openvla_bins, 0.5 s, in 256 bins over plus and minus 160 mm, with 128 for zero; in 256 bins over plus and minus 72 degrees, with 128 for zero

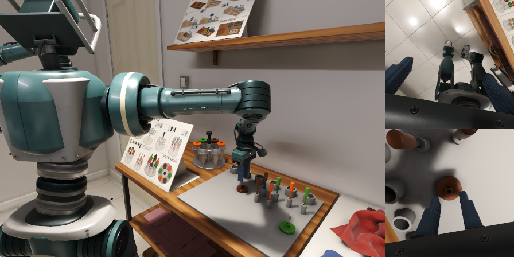R 206 196 886, 1 96 27, -68 20 -70, 30. L -528 -133 907, 1 96 28, 100 2 -8, 110. Base. Camera 511, -1 -96 -28

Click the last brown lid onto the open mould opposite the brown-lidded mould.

129 158 137 129 128 128 70 128 128 128 128 128 128 255 128 128 128
